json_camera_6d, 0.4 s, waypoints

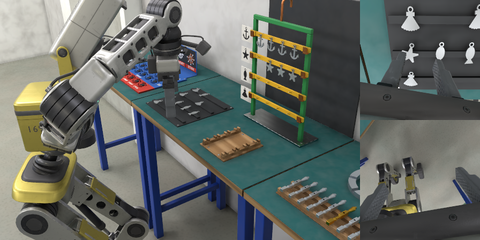R -23 -46 979, 5 88 46, 4 46 -89, 110. L -27 -141 1746, 11 87 48, 32 42 -85, 45. Base. Camera 1530, -5 -89 -46
{"right": {"position": [-0.023, -0.046, 0.979], "rotation": [0.998, -0.064, 0.007, 0.036, 0.462, -0.886], "gripper": 0.110}, "left": {"position": [-0.027, -0.141, 1.746], "rotation": [0.942, -0.244, 0.228, 0.316, 0.424, -0.849], "gripper": 0.045}, "base": [0.000, 0.000, 0.000]}

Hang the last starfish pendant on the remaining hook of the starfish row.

{"right": {"position": [-0.023, -0.046, 0.979], "rotation": [0.998, -0.064, 0.007, 0.036, 0.462, -0.886], "gripper": 0.110}, "left": {"position": [-0.041, -0.131, 1.766], "rotation": [0.950, -0.188, 0.247, 0.306, 0.426, -0.851], "gripper": 0.045}, "base": [0.000, 0.000, 0.000]}
